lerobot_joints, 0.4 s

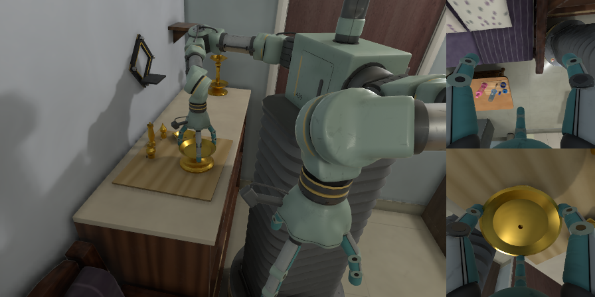R joints 93 43 -112 124 -125 85 -24, 394 -186 82, 0 0 -100, -15 -99 0, 129, tips 0 -74 148, 64 36 148, -61 34 149. L joints -13 111 12 116 -101 94 -89, 358 446 253, 0 0 -100, 0 -100 0, 142, tips 0 82 147, 71 -41 147, -71 -41 147. Torso joints 441. Base. Camera 557 666 624, -25 -81 -53, -96 27 5
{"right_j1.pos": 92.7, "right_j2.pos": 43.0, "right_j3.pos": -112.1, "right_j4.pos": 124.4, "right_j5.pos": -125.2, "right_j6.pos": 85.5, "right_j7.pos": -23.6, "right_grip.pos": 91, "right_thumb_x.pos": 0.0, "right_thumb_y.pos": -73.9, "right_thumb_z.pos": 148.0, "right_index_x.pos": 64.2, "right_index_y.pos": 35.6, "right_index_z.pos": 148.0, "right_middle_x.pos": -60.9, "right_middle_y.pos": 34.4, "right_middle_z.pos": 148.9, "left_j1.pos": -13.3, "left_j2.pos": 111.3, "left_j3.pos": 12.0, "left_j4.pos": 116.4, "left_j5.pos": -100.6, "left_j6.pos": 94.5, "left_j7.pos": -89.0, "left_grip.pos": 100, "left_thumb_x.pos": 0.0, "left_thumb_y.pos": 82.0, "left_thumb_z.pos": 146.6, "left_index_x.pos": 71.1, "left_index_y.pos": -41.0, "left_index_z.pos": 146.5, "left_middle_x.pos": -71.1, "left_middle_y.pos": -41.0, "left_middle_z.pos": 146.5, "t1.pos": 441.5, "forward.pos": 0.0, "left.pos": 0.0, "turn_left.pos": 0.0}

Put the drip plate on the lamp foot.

{"right_j1.pos": 92.8, "right_j2.pos": 42.8, "right_j3.pos": -112.1, "right_j4.pos": 123.9, "right_j5.pos": -124.8, "right_j6.pos": 85.5, "right_j7.pos": -24.1, "right_grip.pos": 80, "right_thumb_x.pos": 2.0, "right_thumb_y.pos": -45.0, "right_thumb_z.pos": 151.0, "right_index_x.pos": 26.1, "right_index_y.pos": 9.8, "right_index_z.pos": 149.0, "right_middle_x.pos": -31.9, "right_middle_y.pos": 16.5, "right_middle_z.pos": 150.9, "left_j1.pos": -13.1, "left_j2.pos": 111.3, "left_j3.pos": 11.9, "left_j4.pos": 116.4, "left_j5.pos": -100.6, "left_j6.pos": 94.5, "left_j7.pos": -89.0, "left_grip.pos": 100, "left_thumb_x.pos": 0.0, "left_thumb_y.pos": 82.0, "left_thumb_z.pos": 146.6, "left_index_x.pos": 71.1, "left_index_y.pos": -41.0, "left_index_z.pos": 146.5, "left_middle_x.pos": -71.1, "left_middle_y.pos": -41.0, "left_middle_z.pos": 146.5, "t1.pos": 441.4, "forward.pos": 0.0, "left.pos": -0.1, "turn_left.pos": 0.0}
